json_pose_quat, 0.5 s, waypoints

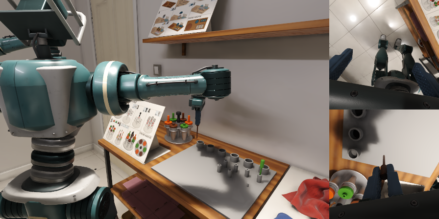R 308 -520 201, 1 1 -100, -97 25 -1, 12. L 309 170 389, 0 0 -100, 0 -100 0, 110. Base. Camera -552 -432 511, 96 8 -28, 8 -100 -1
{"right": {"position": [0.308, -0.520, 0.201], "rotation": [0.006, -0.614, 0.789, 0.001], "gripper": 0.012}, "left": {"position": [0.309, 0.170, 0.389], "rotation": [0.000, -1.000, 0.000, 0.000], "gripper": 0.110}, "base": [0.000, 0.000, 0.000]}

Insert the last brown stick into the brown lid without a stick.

{"right": {"position": [0.473, -0.401, 0.247], "rotation": [-0.002, -0.804, 0.594, 0.006], "gripper": 0.000}}
